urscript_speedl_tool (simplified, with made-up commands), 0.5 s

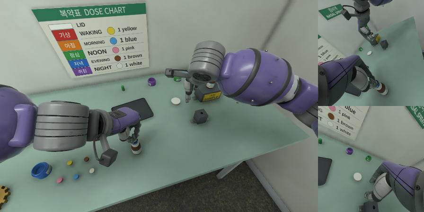R 110 345 378, 1 100 0, 16 0 99, 17, tips 15 24 125, 15 69 126, 7 43 74, -10 41 66. L -81 365 211, 3 100 4, -51 5 -86, 0, tips 15 -39 123, 17 -56 125, 6 -45 63, -10 -43 56. Base. Head -16 47. Camera 1321, 0 73 68, 100 0 0

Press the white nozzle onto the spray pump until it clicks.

right: speedl(in_tool([0.123, 0.057, 0.016, 0.01, 0.41, -0.04]), a=5)
right: rq_move(255)
right: set_thumb([0.003, 0.027, -0.006])
right: set_index([0.003, -0.025, -0.006])
right: set_middle([0.000, -0.001, -0.006])
right: set_ring([0.000, 0.000, -0.008])
left: speedl(in_tool([0.002, 0.000, -0.039, 0.00, 0.00, 0.00]), a=5)
left: rq_move(251)
left: set_thumb([-0.003, 0.036, 0.011])
left: set_index([-0.004, -0.037, 0.013])
left: set_middle([0.000, 0.000, 0.000])
left: set_ring([0.000, 0.000, 0.000])
set_base([0.000, 0.000, 0.000])
set_head([0.00, 0.00])
